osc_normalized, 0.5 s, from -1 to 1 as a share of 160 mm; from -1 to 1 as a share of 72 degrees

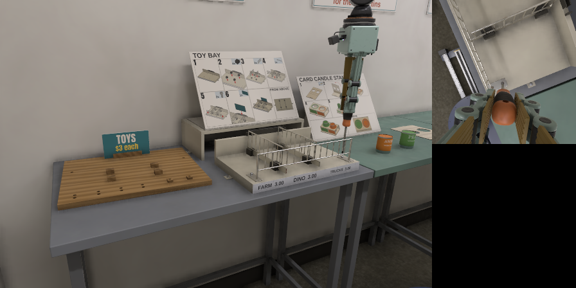R 347 -343 218, 0 0 -100, -50 -86 0, 31. Base. Camera 1182 393 411, -41 -86 -31, -90 43 0

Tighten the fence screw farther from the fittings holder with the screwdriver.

[-0.003, -0.001, -0.046, 0.000, -0.001, -0.023, 0.75, 0.000, 0.000, 0.000]
